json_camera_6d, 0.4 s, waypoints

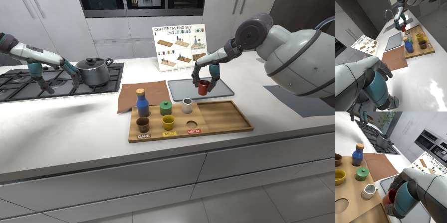R 160 -118 588, 1 74 67, -69 -49 54, 38, tips 21 27 153, 30 85 154, 6 87 155. L -425 -102 534, 0 74 67, -82 39 -43, 64, tips 22 -16 153, 30 -101 154, 6 -100 154. Base. Head 0 42. Camera 1361, 0 -74 -67
{"right": {"position": [0.160, -0.118, 0.588], "rotation": [-0.727, 0.466, -0.504, -0.687, -0.486, 0.541], "gripper": 0.038, "thumb": [0.021, 0.027, 0.153], "index": [0.030, 0.085, 0.154], "middle": [0.006, 0.087, 0.155]}, "left": {"position": [-0.425, -0.102, 0.534], "rotation": [0.579, 0.547, -0.605, -0.816, 0.387, -0.430], "gripper": 0.064, "thumb": [0.022, -0.016, 0.153], "index": [0.030, -0.101, 0.154], "middle": [0.006, -0.100, 0.154]}, "base": [0.000, 0.000, 0.000], "head": [-0.002, 0.732]}

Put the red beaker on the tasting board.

{"right": {"position": [0.110, -0.034, 0.513], "rotation": [-0.646, 0.507, -0.571, -0.763, -0.433, 0.480], "gripper": 0.023, "thumb": [0.023, 0.052, 0.147], "index": [0.030, 0.070, 0.150], "middle": [0.007, 0.077, 0.152]}, "left": {"position": [-0.425, -0.102, 0.534], "rotation": [0.579, 0.547, -0.605, -0.816, 0.386, -0.431], "gripper": 0.064, "thumb": [0.022, -0.015, 0.153], "index": [0.030, -0.101, 0.154], "middle": [0.006, -0.100, 0.154]}, "base": [0.000, 0.000, 0.000], "head": [-0.003, 0.731]}
